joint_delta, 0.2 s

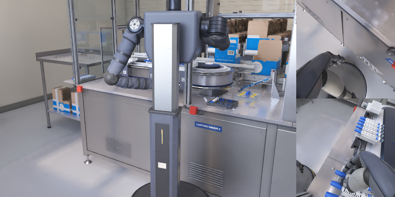R joints 69 3 -66 61 85 -82 -16, 523 87 1062, -38 -12 -92, 24 94 -23, 5, tips 15 32 124, 16 61 126, 6 44 74, -10 40 66, -21 39 60. L joints -23 26 -36 112 4 -60 106, 239 82 765, -8 -69 -72, -51 -59 62, 96, tips 15 12 123, 21 -106 124, 4 -106 125, -13 -107 122, -28 -104 102. Torso joints 835. Base. Camera -1548 -453 1416, 90 34 -28, 35 -93 -2

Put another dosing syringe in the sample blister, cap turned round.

R499501500503500500501495t500505500i500495500m500500500r500500500l500500500 B500500500
